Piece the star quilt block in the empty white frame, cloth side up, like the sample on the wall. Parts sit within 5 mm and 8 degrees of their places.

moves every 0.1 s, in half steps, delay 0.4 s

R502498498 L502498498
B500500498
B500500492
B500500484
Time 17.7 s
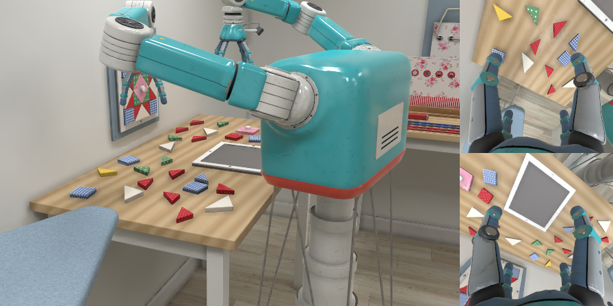C518 R507552650499600500444499417126t500427623i572500623m500572623r428500623e571517678 L448565573501600500555500583126t500573623i573500623m500427623r427500623e454523503

B500500475
R504496500 L504496500 B500499467
L502496502 B500498461
B500496456
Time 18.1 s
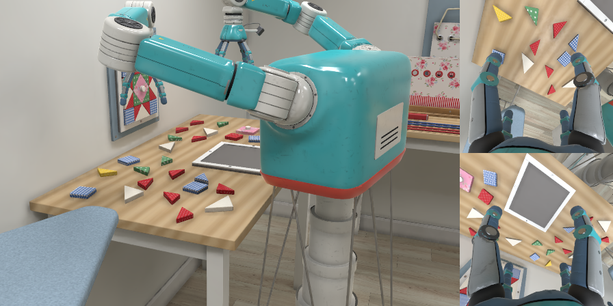C518 R508552651500600500442500418126t500427623i572500623m500572623r428500623e573517678 L448565576501600500557500582126t500573623i573500623m500427623r427500623e453523505

R500498500 B500495450
B500493444
R502498500 L502498500 B500491439
R502498500 B500489434
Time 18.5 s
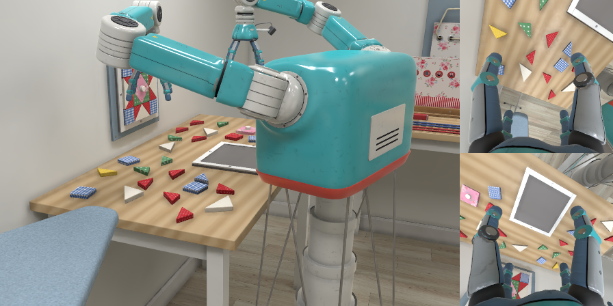C518 R520552657499600500433500426126t500427623i572500623m500572623r428500623e587517677 L451565590501600500566500575126t500573623i573500623m500427623r427500623e448523519

B501486429
L502498502 B502484425
R502498502 B503481426
B503479427
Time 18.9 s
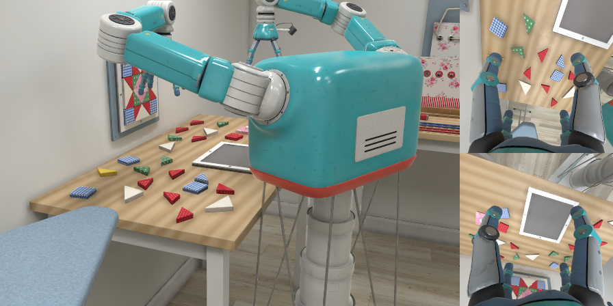C518 R542552664499600500419500441126t500427623i572500623m500572623r428500623e609517671 L461565613501600500581500559126t500573623i573500623m500427623r427500623e442523541

B503476429
B502473431
B502470430
B502467429
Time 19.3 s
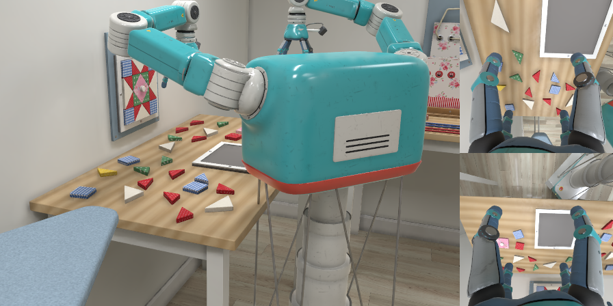C518 R566552669499600500408499461126t500427623i572500623m500572623r428500623e636517658 L476565637500600499592500540126t500573623i573500623m500427623r427500623e442523575

B502464435
B501461445
B501458451
B500455454
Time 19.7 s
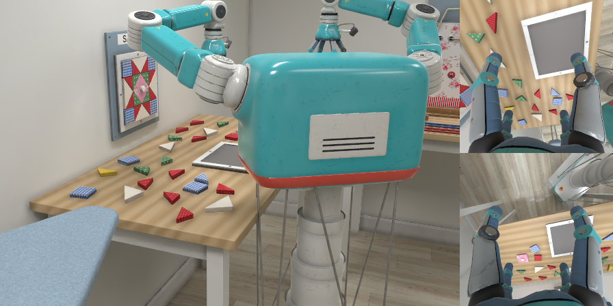C518 R594551667499600500401500486126t500427623i572500623m500572623r428500623e658517639 L498565660500600499599500515126t500573623i573500623m500427623r427500623e450523608

L502498500 B500452458
B499451453
L501496494 B502501517
R506498501 B505504541
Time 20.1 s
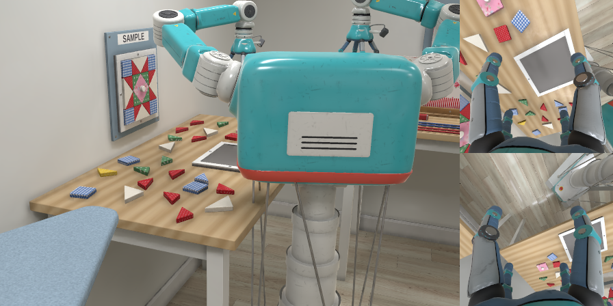C518 R615551662499600501400499507126t500427623i572500623m500572623r428500623e672517622 L520565675500600499600500494126t500573623i573500623m500427623r427500623e462523634

hold
R496496500
hold
hold
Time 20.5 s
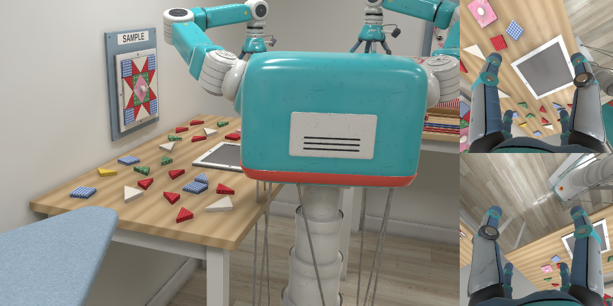C518 R611552666500600500400500503126t500427623i572500623m500572623r428500623e671517626 L516566675501600499600499498126t500573623i573500623m500427623r427500623e460523631

hold
hold
hold
hold
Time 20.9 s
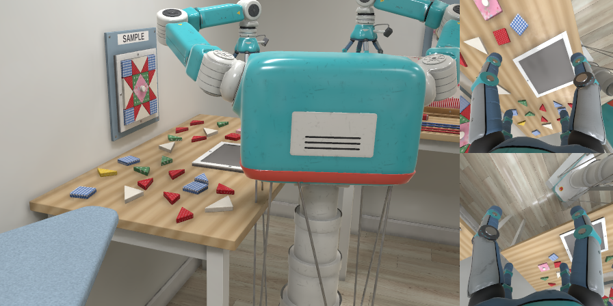C518 R612551664500600501400500503126t500427623i572500623m500572623r428500623e671517625 L517565673500600499600500497126t500573623i573500623m500427623r427500623e460523631

hold
hold
B500500500
hold
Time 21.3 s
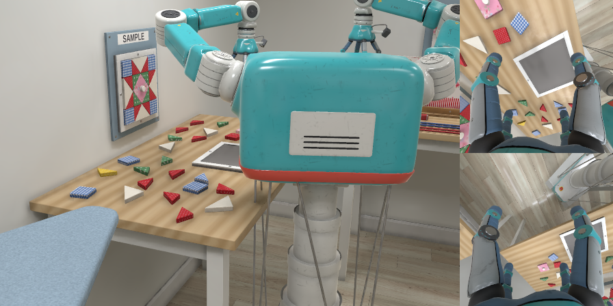C518 R612551663500600501400500503126t500427623i572500623m500572623r428500623e671517625 L517565672500600500600500498126t500573623i573500623m500427623r427500623e460523630

hold
R502498498
L502498500
R498496498 L500496496 B500500500
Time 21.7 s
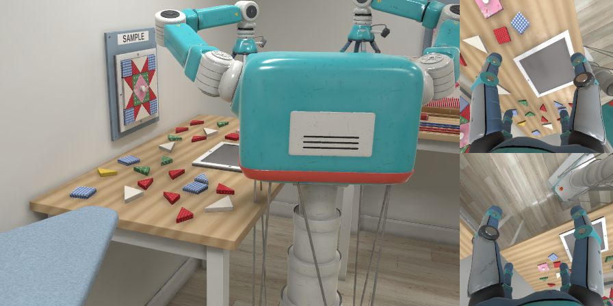C518 R612551664500600500400500503126t500427623i572500623m500572623r428500623e671517625 L517565673500600499600500498126t500573623i573500623m500427623r427500623e460523630

R498496498 B500500503
B500500508
B500500510
B500501507
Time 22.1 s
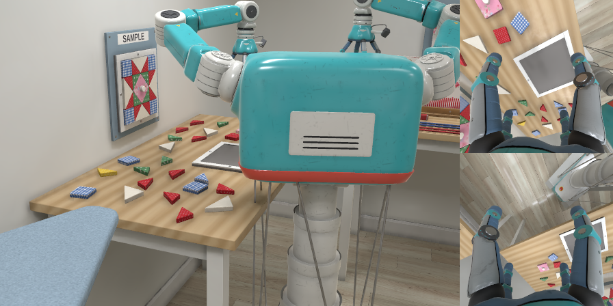C518 R612551664499600500400499503126t500427623i572500623m500572623r428500623e671517625 L517565673500600499600500498126t500573623i573500623m500427623r427500623e460523630

B499500500
B494501508
B488500525
L499496494 B483500545
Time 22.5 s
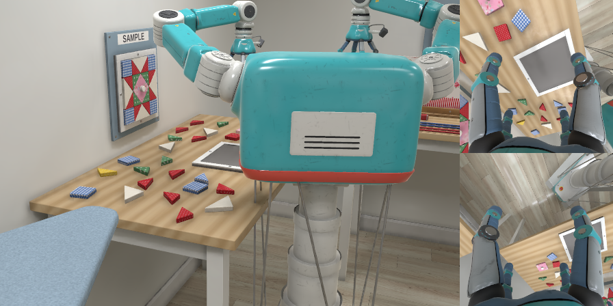C518 R610551665500600500400500501126t500427623i572500623m500572623r428500623e670517627 L515565672500600499600500500126t500573623i573500623m500427623r427500623e459523628

R495496495 B478501558
L498498498 B475502570
L498498498 B473503583
R498498500 L496498498 B472504591
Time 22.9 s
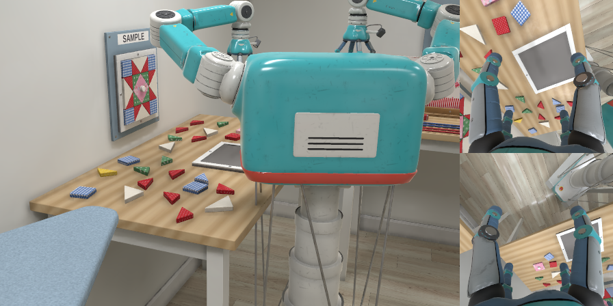C518 R605551662499600500400499496126t500427623i572500623m500572623r428500623e666517628 L509565664500600499600500505126t500573623i573500623m500427623r427500623e456523617

B472505594
B475507589
B480510580
B485511570
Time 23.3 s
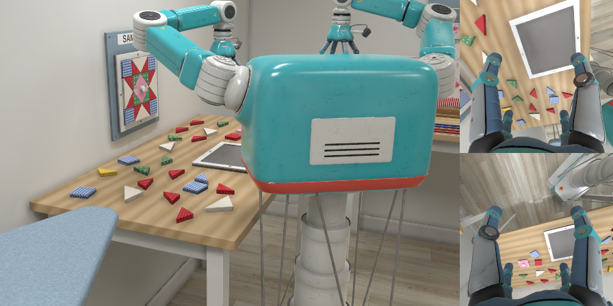C518 R586551654499600500403500477126t500427623i572500623m500572623r428500623e655517632 L492565637500600499597500524126t500573623i573500623m500427623r427500623e449523586

B490513557
R500498500 L500498502 B496514537
B499516514
R504498502 L503500506 B498517489
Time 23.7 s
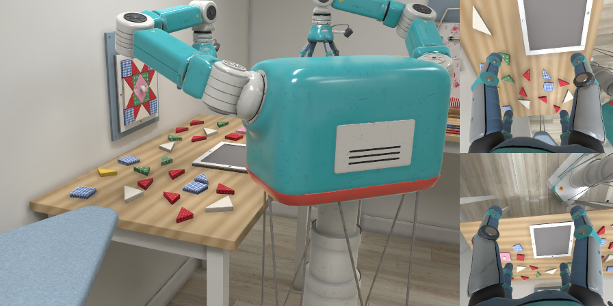C518 R571551648499600500407500462126t500427623i572500623m500572623r428500623e642517636 L481565617500600500592500539126t500573623i573500623m500427623r427500623e446523557

B495517470
B492516462
B490513460
L498498500 B489511454
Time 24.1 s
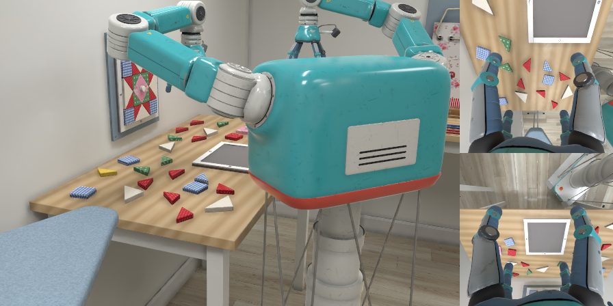C518 R571552648500600500408500462126t500427623i572500623m500572623r428500623e639517638 L480566616501600499592500539126t500573623i573500623m500427623r427500623e446523551

R502500502 B489510445
B488508439
B488505437
L500498500 B489502436
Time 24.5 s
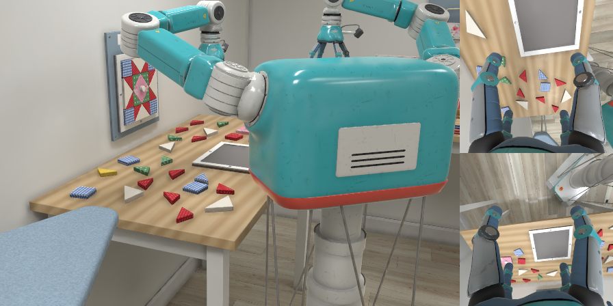C518 R588551642500600500403500475126t500427623i572500623m500572623r428500623e656517621 L494565624500600499597500526126t500573623i573500623m500427623r427500623e452523567

B489500434
B490498433
B492496437
B493493443
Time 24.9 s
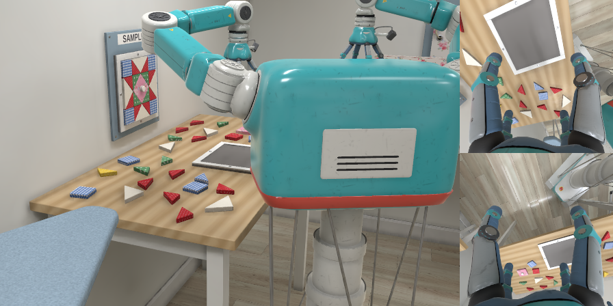C518 R614551628499600500400499498126t500427623i572500623m500572623r428500623e673517596 L518565632500600499600500503126t500573623i573500623m500427623r427500623e462523585

B494492451
B496490462
B498488475
hold
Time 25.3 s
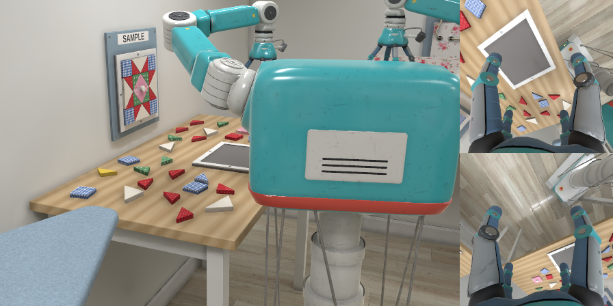C518 R630551617500600500401499514126t500427623i572500623m500572623r428500623e683517574 L536565636500600499599500487126t500573623i573500623m500427623r427500623e474523599

R496498500 L496498498
R496496498
hold
hold
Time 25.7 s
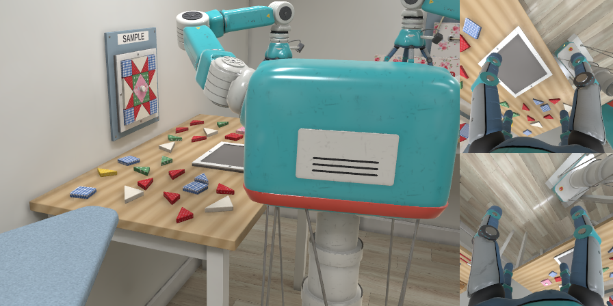C518 R636552613499600500402499520126t500427623i572500623m500572623r428500623e687517564 L544565638500600499598500481126t500573623i573500623m500427623r427500623e480523606

B500500500
B504500501
B510500502
B520500505
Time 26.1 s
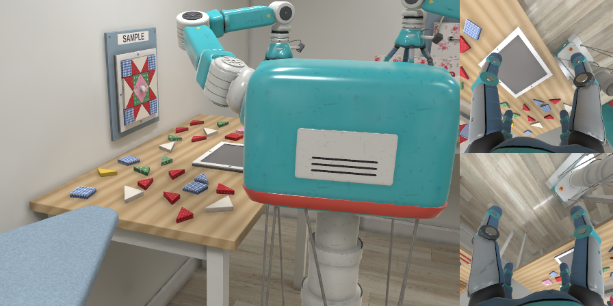C518 R636551613500600500402499520126t500427623i572500623m500572623r428500623e687517565 L543565638500600499598500481126t500573623i573500623m500427623r427500623e480523606

B531500511
B540501516
B549501521
B556502522
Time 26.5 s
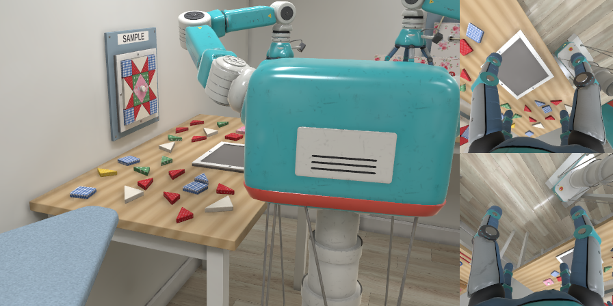C518 R637551618500600501402499521126t500427623i572500623m500572623r428500623e688517570 L545565643500600500598500480126t500573623i573500623m500427623r427500623e481523612

L498496498 B561503522
B564504520
R498498500 B565505516
B565506512
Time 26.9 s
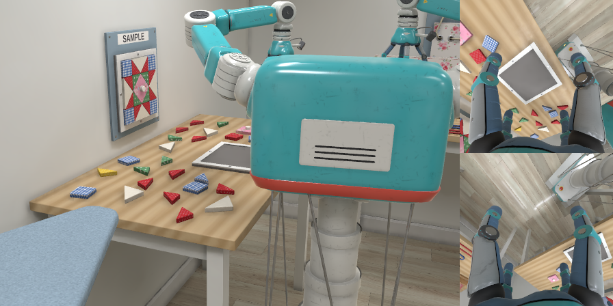C518 R639551641500600501402499518126t500427623i572500623m500572623r428500623e691517593 L546565664500600499598500483126t500573623i573500623m500427623r427500623e483523630

L500498498 B563506506
B558506500
B552506496
B545506492
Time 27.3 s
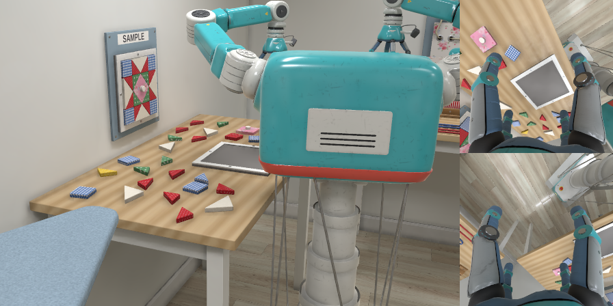C518 R636552673500600500401499511126t500427623i572500623m500572623r428500623e691517630 L542565689500600499599500490126t500573623i573500623m500427623r427500623e482523651

B536506487
B525506484
B515507481
R501494492 B506506484
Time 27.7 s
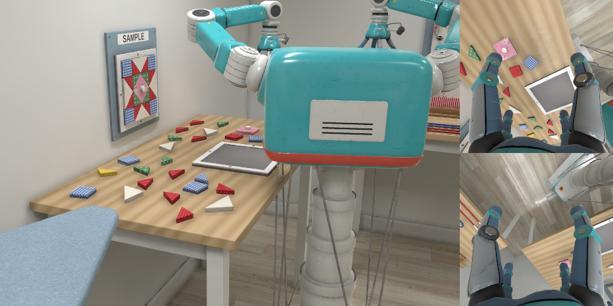C518 R633552699500600500400500506126t500427623i572500623m500572623r428500623e691517658 L539565711500600499600500495126t500573623i573500623m500427623r427500623e480523669

B502506496
B501505512
B501505525
R498498500 L498498500 B502505537
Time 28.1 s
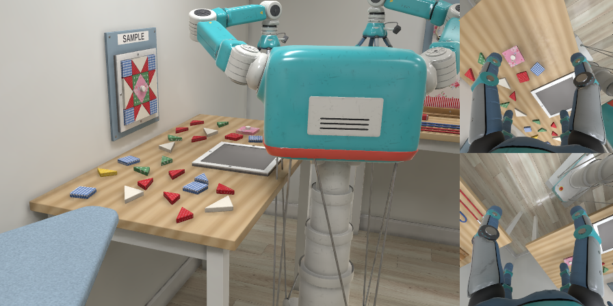C518 R636551704500600500400499509126t500427623i572500623m500572623r428500623e693517663 L542565718500600499600500492126t500573623i573500623m500427623r427500623e482523679

B502506544
L498498500 B502508548
B503510555
R498498500 L498498498 B503512560
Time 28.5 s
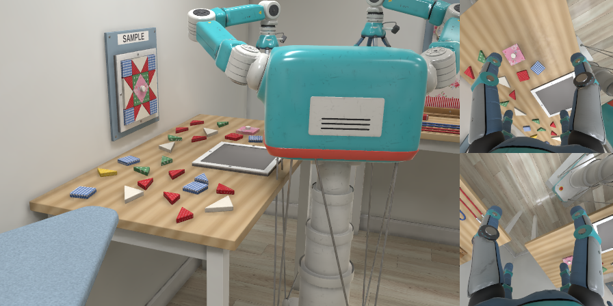C518 R628551708499600501400499501126t500427623i572500623m500572623r428500623e689517669 L533565715500600500600500500126t500573623i573500623m500427623r427500623e478523673

B504514562
B504516568
B505519569
R498498500 L498498500 B505521570
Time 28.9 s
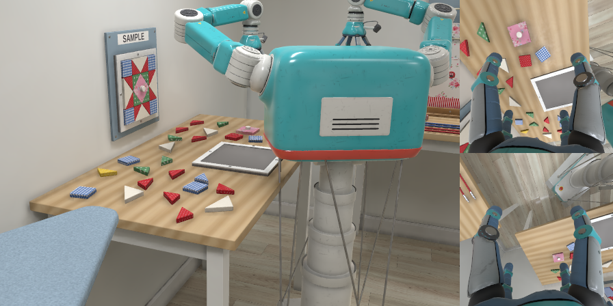C518 R610551715499600500401500483126t500427623i572500623m500572623r428500623e677517687 L515565704500600499598500518126t500573623i573500623m500427623r427500623e468523654

B506524568
B505527564
B505529563
B505532561
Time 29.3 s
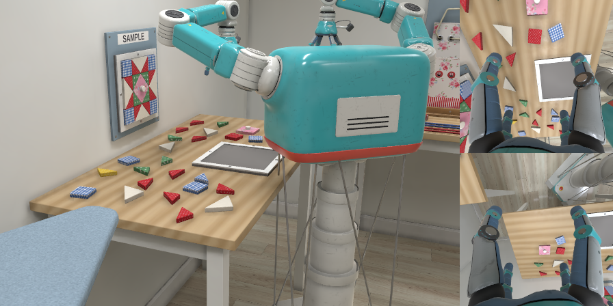C518 R582551720499600500409500460126t500427623i572500623m500572623r428500623e654517708 L492565686500600500591500541126t500573623i573500623m500427623r427500623e460523626

B504535557
B503538552
B503541546
B503544541
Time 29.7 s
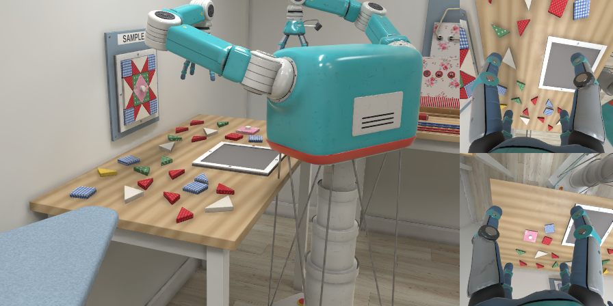C518 R556551719499600500420499440126t500427623i572500623m500572623r428500623e626517725 L476565666500600500580500560126t500573623i573500623m500427623r427500623e458523598

B502546536
L500498500 B501548530
B500550522
B500552515
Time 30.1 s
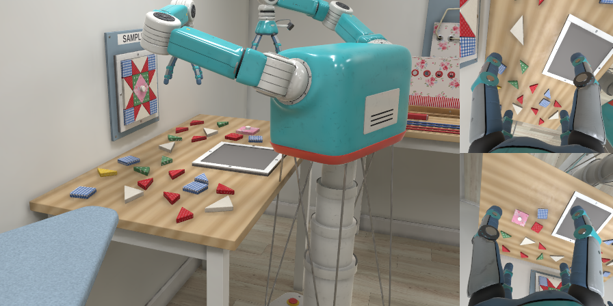C518 R532551714499600500434499425126t500427623i572500623m500572623r428500623e599517735 L465565645501600500565500576126t500573623i573500623m500427623r427500623e461523574

B499554508
B498555499
R506496501 L504496502 B497556496
hold
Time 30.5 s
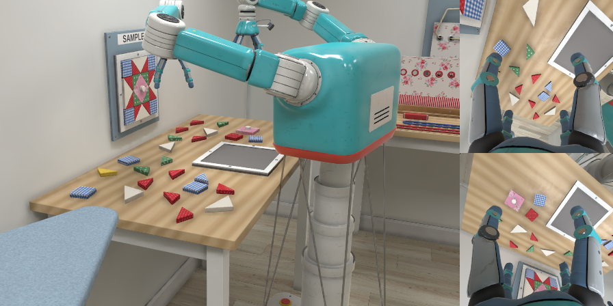C518 R516551708500600500445500416126t500427623i572500623m500572623r428500623e580517738 L459565631501600500554500584126t500573623i573500623m500427623r427500623e466523560

hold
hold
hold
hold
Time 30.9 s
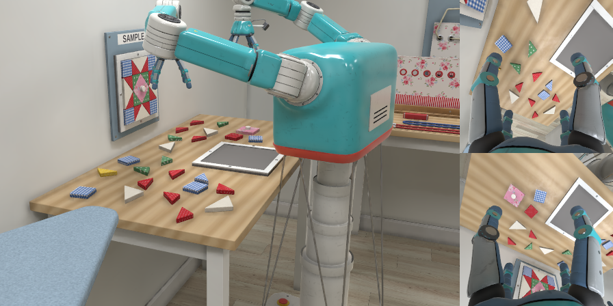C518 R515551708499600500446500416126t500427623i572500623m500572623r428500623e579517738 L458565631501600500554500584126t500573623i573500623m500427623r427500623e466523560

L500498498
hold
hold
hold
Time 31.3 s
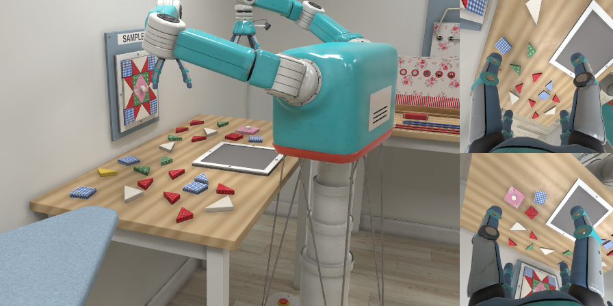C518 R516551708499600500445499416126t500427623i572500623m500572623r428500623e580517738 L459565632501600500554500584126t500573623i573500623m500427623r427500623e465523561

hold
R504504499500498500500t500507500i494500500m500494500r506500500 L499500494500498500500t500493500i493500500m500507500r507500500 B500500500
R504516499500492500500t500512500i488500500m500488500r512500500e508498503 L489506489500496500500t500488500i488500500m500512500r512500500
R510542499500482500500t500511500i489500500m500489500r511500500e515504510 L473518474500492500500t500489500i489500500m500511500r512500500
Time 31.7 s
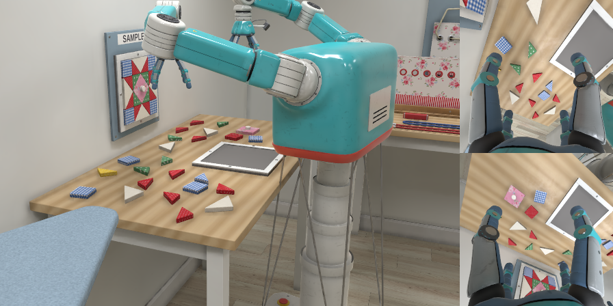C518 R516551708499600500445500416126t500427623i572500623m500572623r428500623e579517738 L459565631501600500554500584126t500573623i573500623m500427623r427500623e466523560

R515568492500472500500t500509499i490500499m500490499r510500499e516522518 L461526443500486500500t500491500i489500500m500511500r511500500
R528590487500462500500t500506500i490500500m500490500r510500500 L453534424500482500500t500494500i489500500m500511500r511500500
R533612496500458500500t500505500i489500500m500489500r511500500 L442544428500480500500t500495500i489500500m500511500r511500500
R530626500500456500500t500505500i488500500m500488500r512500500 L434552431500480500500t500495500i489500500m500511500r511500500
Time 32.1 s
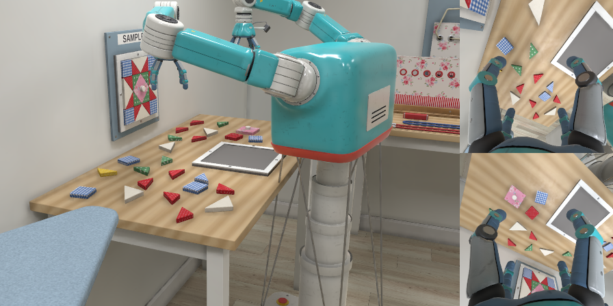C518 R516557709500600500451500413111t500438623i562500624m500562624r438500624e580517740 L454568630501600500551500586111t500562623i562500624m500438624r438500624e465524558

R529632496500456500500t500506500i489500500m500489500r511500500e513576526 L435556425500480502500t500494500i489500500m500511500r511500500
R531634492500456500500t500507500i491500500m500491500r509500500 L439556422500478502500t500493500i491500500m500509500r505500500
R533636492500456500500t500508500i495500500m500495500r505500500 L441558424500478500500t500492500i495500500m500504500r505500500
R527628495500460500500t500509500i496500500m500496500r504500500 L437564426500480500500t500491500i497500500m500503500r504500500
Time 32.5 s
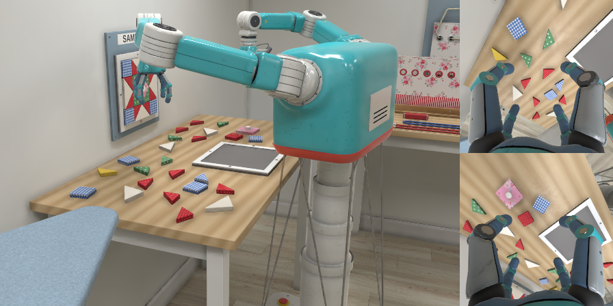C518 R522581707500600500481500402092t500445623i550500623m500550623r450500623e584528745 L443577613501600500538500593091t500555624i550500623m500450624r450500623e465529544

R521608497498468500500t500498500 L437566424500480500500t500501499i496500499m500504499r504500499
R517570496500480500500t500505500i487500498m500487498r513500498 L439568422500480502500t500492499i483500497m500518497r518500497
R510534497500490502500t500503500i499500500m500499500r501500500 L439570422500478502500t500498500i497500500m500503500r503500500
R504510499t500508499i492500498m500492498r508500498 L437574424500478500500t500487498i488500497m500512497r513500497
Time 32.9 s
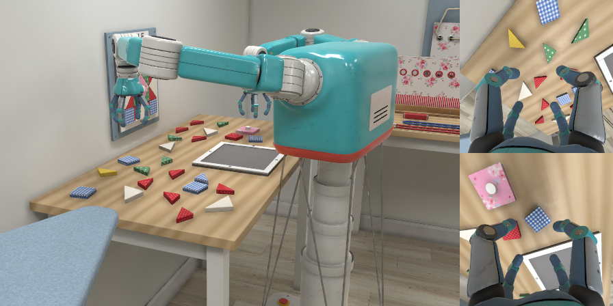C518 R529614706500600500517500401073t500455623i542500623m500542623r458500623e586545748 L427593594501600500520500598073t500545624i542500624m500458624r458500624e467535535

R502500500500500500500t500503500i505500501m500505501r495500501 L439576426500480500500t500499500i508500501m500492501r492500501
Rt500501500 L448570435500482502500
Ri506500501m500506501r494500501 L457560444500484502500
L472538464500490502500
